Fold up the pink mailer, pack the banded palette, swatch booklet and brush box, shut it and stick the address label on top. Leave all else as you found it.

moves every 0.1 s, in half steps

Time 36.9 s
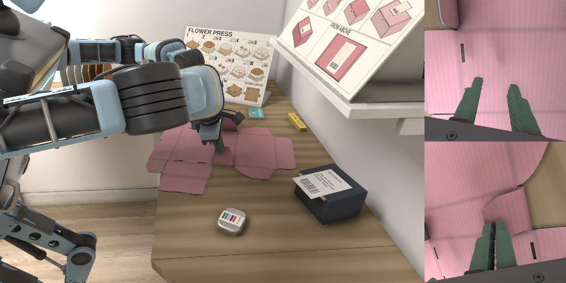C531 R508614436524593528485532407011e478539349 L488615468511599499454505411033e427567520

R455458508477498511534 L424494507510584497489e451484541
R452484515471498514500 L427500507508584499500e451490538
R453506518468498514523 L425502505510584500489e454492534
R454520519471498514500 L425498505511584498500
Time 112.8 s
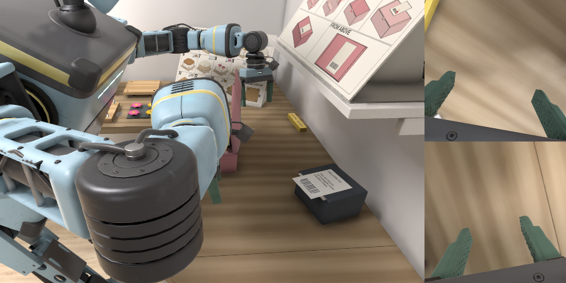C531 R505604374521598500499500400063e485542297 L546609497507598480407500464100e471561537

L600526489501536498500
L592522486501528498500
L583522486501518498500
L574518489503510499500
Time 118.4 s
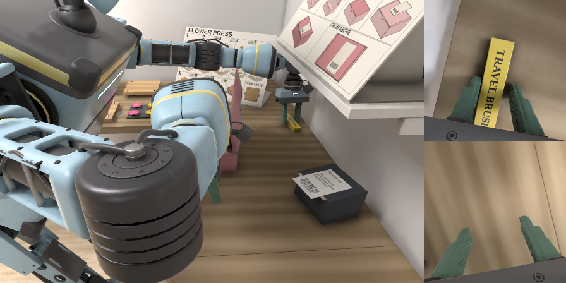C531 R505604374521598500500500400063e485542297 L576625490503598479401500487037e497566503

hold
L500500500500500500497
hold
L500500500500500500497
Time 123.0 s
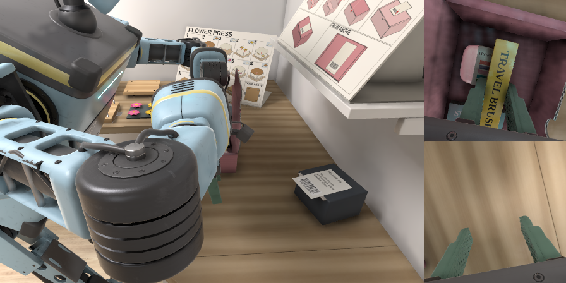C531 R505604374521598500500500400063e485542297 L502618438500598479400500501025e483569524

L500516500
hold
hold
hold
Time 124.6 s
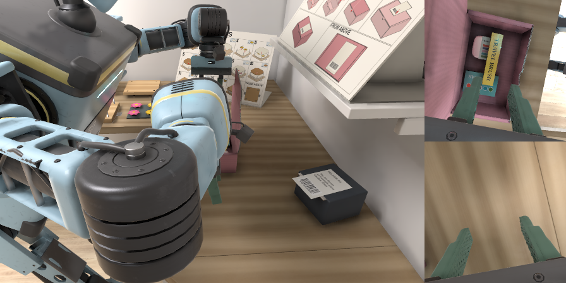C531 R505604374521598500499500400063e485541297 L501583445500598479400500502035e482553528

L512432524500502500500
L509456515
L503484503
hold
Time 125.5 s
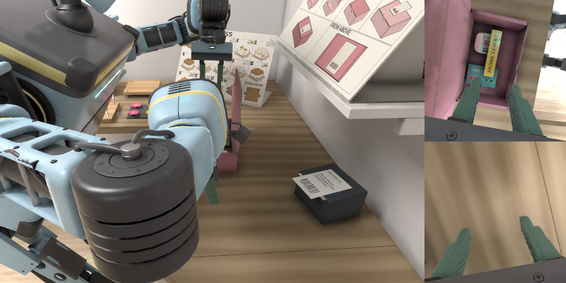C531 R502605374520598500500500400063e482541297 L499576448499598479400499503035e476549528

B452492509
B452491509
B460493508
B476495505
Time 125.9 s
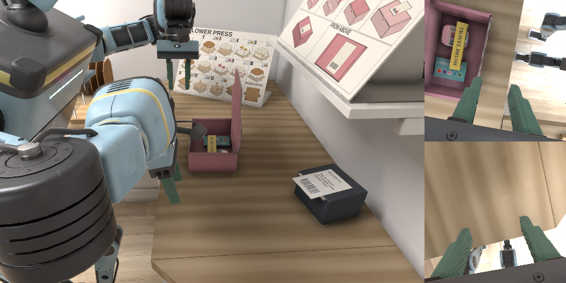C531 R481604373521598501503500400063e465541296 L476575447500598479400500500035e453549527

hold
hold
hold
hold
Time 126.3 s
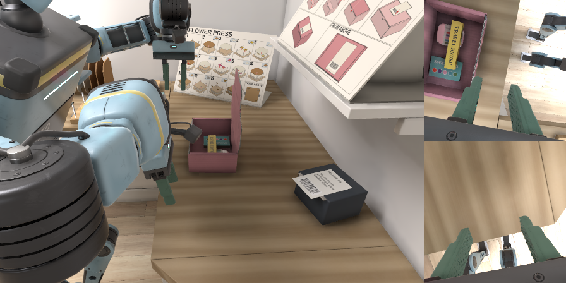C531 R480604373521598501503500400063e463541296 L475575447499598479400499500035e451549527

hold
hold
hold
E500499
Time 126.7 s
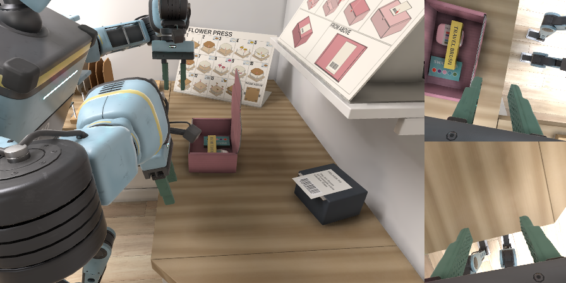C531 R480604373521598501503500400063e463541296 L475575447500598479400500500035e451549527

E494487
E485465
E476445
E475442
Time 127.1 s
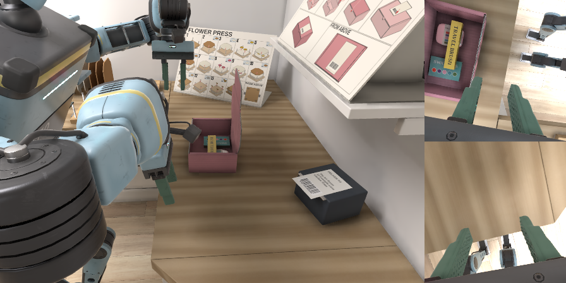C531 R480604373521598501503500400063e463541296 L474575447500598479400500500035e451549527

E482459
hold
hold
hold
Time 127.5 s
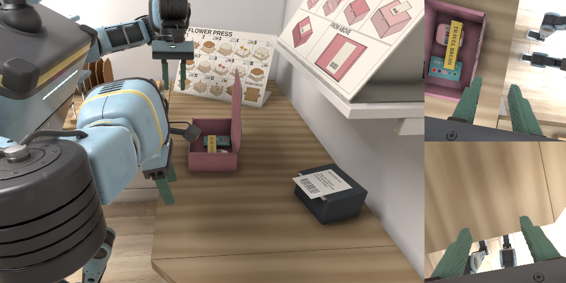C531 R480604373521598501503500400063e463541296 L474575447500598479400500500035e451549527

hold
hold
hold
R529488520506468494495 L532496525
R558476542515436486489 L563492552500500500503
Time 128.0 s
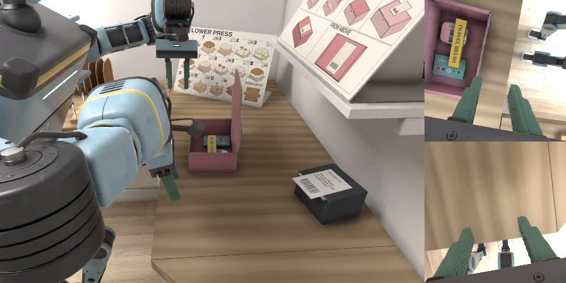C531 R484602376524597507519503402052e463542296 L479574450500598479400500500037e450549527

R568470549518424483500 L578490563
R566470549518424485495e495510490 L578492563
R566470549518424485500e498508493 L577494560
R564470548518424483494e503512503 L578494559
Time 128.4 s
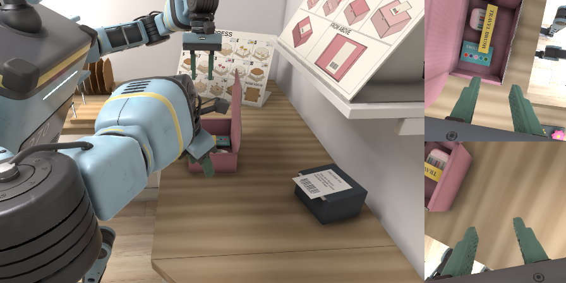C531 R498596386523591534569509428041e462544294 L496573464499598479400499500038e449550529

R561470547518426483500 L571496552
R557472544518428483500 L566498544
R556474543518430485500e523540533 L562502537
R554470542516430484500e530560550 L559502532501500498500
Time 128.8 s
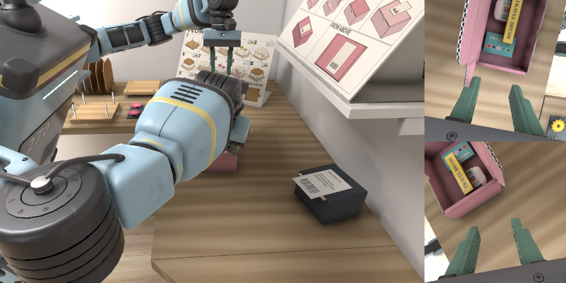C531 R511590396510584554596506473041e465550298 L510573473499598479400499500038e452550526

R555472539513442485500e531556560 L558512527
R555474537510460489500 L558520523
R541482528506478494500 L541522515
R519492514 L517512507
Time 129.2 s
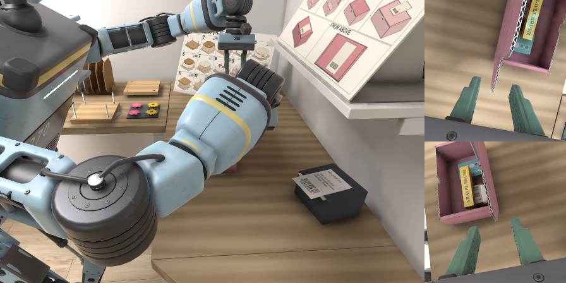C531 R520585403499580561600501500041e471557311 L520576477499598479400499500038e456550522

hold
L498500499
L500500500
hold
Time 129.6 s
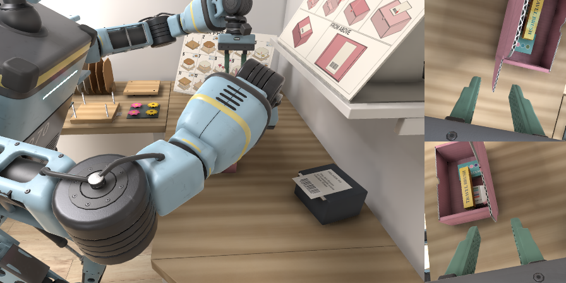C531 R520585403500580561600500499041e471557311 L520576477500598479400500500038e456550522

hold
R503500499 L502498501
hold
hold
R501504503500500500490 L501504498500500500493
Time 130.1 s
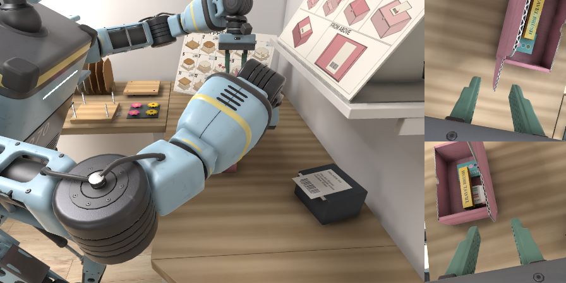C531 R521585403500580561600500499041e471557311 L520576477500598479400500500038e456550521

R500518515 L499522491
R499534529500498500482 L498544487500502500485
R499544537499498502500 L499554485e496516505
R499540535499500502478 L500550487501500503478e500514500
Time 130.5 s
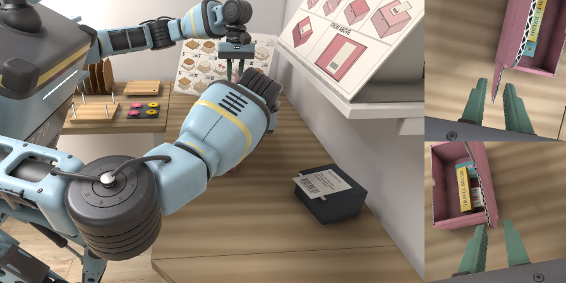C531 R520591408499580560600501500022e473560315 L520584475500598479400500501022e455553522

R498524520 L499530491
R500508506
hold
R499504502501504498500 L501504498498496499500
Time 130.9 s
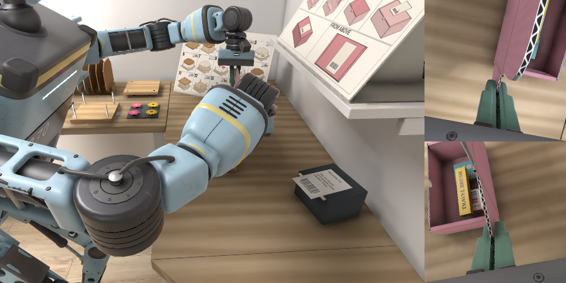C531 R520594410499580560600501500002e473561317 L520587474499598480400499500002e456554522

R494504500499526496500 L496504494499474496500
R485506500500550494500 L488504492498450493500
R479506500501560492500 L483504486499436491500
R484508499501564492500e490510478 L486506479497430491500
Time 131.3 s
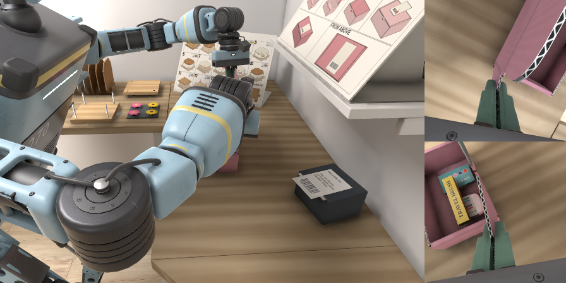C531 R517594410520579558596497471002e471559310 L517587473510598480405503470002e451556526

R490508497503566490500e494542498 L490506474496426492500
R499510497505570491500e498560518 L494508467494420492500
R503510497507576492500e504548533 L494508458492414491500
R509510497509578490500 L499508451490412491500
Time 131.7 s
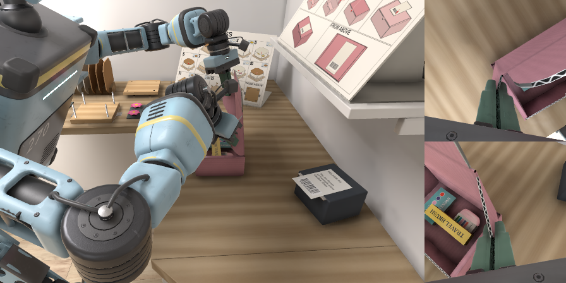C531 R516595409552574542569493428002e470568312 L515588467527596488438508422002e449556528

R516510497511574491500 L504508447489412490500
R522510497513572492500 L510510444487412489500
R527510496515574492500 L513510439485410487500
R528512490514560488500e506520554 L513512439487422483500
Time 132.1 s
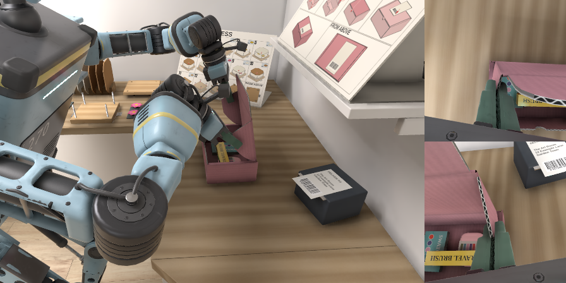C531 R520596408573567514520498402002e472574325 L517589457539592502501502400002e457558520

R528516479511528478500e496516501 L509516446493456475500
R527520469507502471500e486520458 L503518451502484469500
R524522466506492468500e480524445 L500520454506494468500
R520522471506492468500e478524451 L499522458506494468500
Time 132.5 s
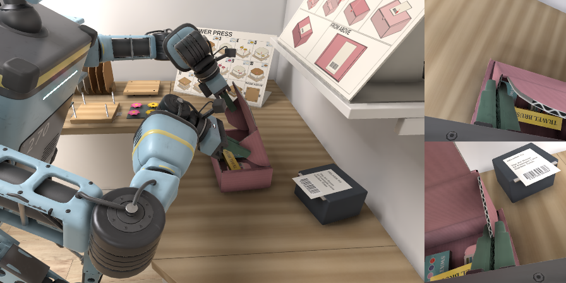C531 R525599402586549510510503401002e470579320 L518591447557582511523498403002e462561513

R516522476504492468500 L498524466506496468500
R512522483504494468500 L497524472506498468500
R506522487506496468500 L493524477506498468500
R502518494504498474500 L491520482506500475511
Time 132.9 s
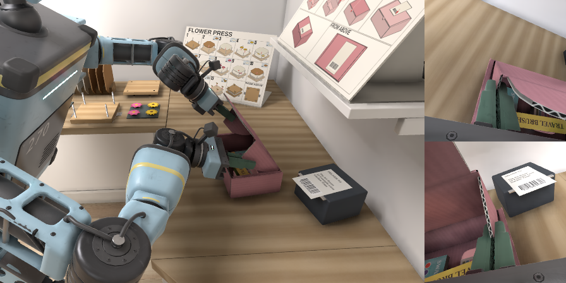C531 R528604397595527515514505401002e465585312 L517596442574565517526496404002e463567509

L495512490
L499504497501500496500
R499500502 L500500500
L487490496
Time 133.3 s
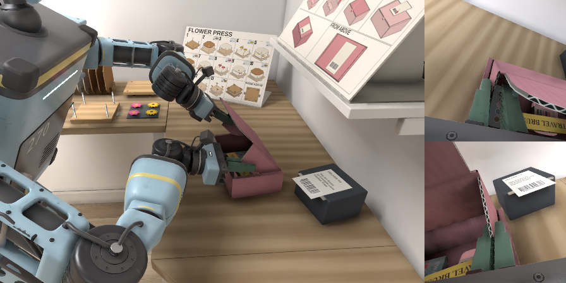C531 R528605397596521516515505401002e464587312 L516597441578560518526496403013e464568508

L459466491499502502500
L445448501506514508508e497466516
L459442531521538519500e472442556
L483444547532558531509e453432580
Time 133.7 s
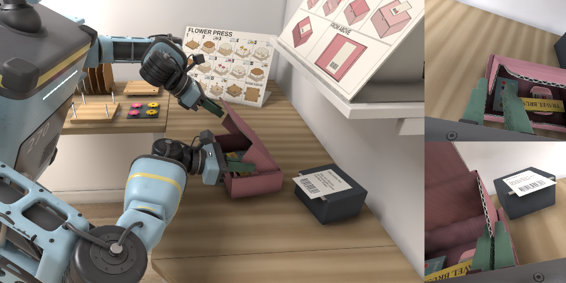C531 R528605397596522516516504401002e464587312 L507588443576564512513504401021e462562513

R500500500501500498500 L502444532535566536500e459434562
L513444511535568536508e478440529
L520444498537570535500
L524456485536570537509
